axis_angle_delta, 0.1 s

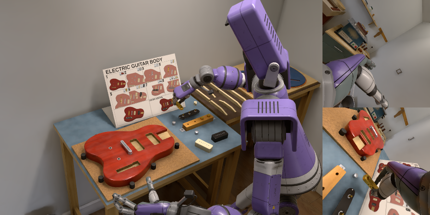R 424 -363 107, 28 -33 -90, 76 65 0, 5, tips 15 34 124, 16 62 125, 7 45 63, -10 43 56. L 431 432 309, 72 -70 0, -69 -71 12, 96, tips 15 12 123, 21 -106 124, 4 -106 125, -13 -107 122. Base. Camera 211 1186 1181, 15 -80 -58, -97 -22 5

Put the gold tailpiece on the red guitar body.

right position: 2.4 4.8 0.2; rotation: 0.14 -0.45 0.88 1.0; gripper: 0.0; thumb: 0.1 1.3 -0.4; index: 0.1 -1.2 -0.4; middle: 0.0 0.0 0.0; ring: 0.0 0.0 0.0
left position: 0.0 0.0 0.0
